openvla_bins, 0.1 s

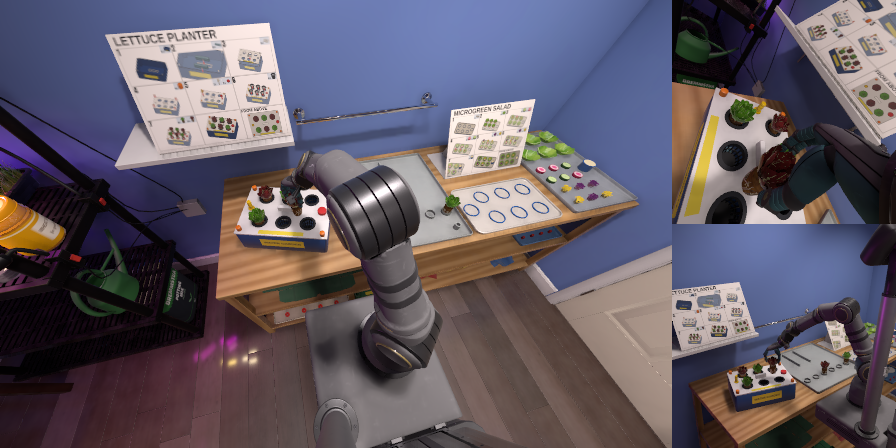R -136 -79 724, 0 58 82, -71 -57 41, 50, tips 13 7 104, 20 70 106, 5 71 105. Base. Head -13 55. Camera 1516, 0 -58 -82

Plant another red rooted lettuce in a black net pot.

118 133 132 128 126 124 114 128 128 128 128 128 128 128 128 128 128 128 128 128 128
